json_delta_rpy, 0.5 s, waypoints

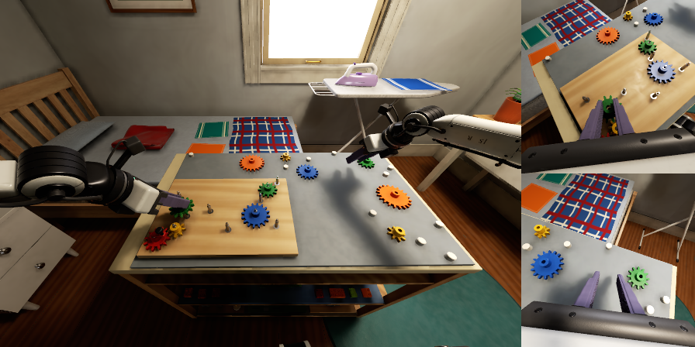R 638 -427 73, 52 5 -85, 11 -99 0, 40. L 472 183 104, 44 -30 -85, -56 -83 0, 24. Base. Camera 152 -9 490, 73 -8 -68, -10 -99 0

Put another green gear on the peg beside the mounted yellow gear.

{"right": {"position": {"x": 40.6, "y": -87.5, "z": -7.2}, "rotation": {"roll": 0.2, "pitch": -0.9, "yaw": -11.3}}, "left": {"position": {"x": 0.3, "y": -0.3, "z": 0.2}, "grip": 0.00}}
